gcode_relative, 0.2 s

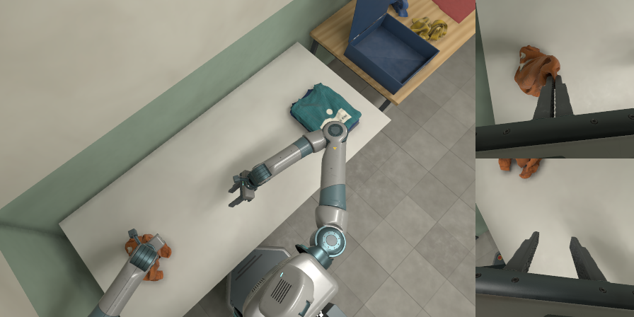R 477 -130 1038, 18 50 -85, 74 -64 -21, 62. L 533 260 1161, 30 -1 -95, 0 -100 1, 4. Base. Camera 220 53 2425, 26 -23 -94, -67 -74 -1

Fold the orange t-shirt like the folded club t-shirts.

T1 G91 G1 X-0.4 Y-0.3 Z-2.1 A2.7 B-2.9 C2.0 S61.6
T2 G91 G1 X11.9 Y-9.3 Z35.5 A-1.4 B-4.7 C-0.2 S0.5
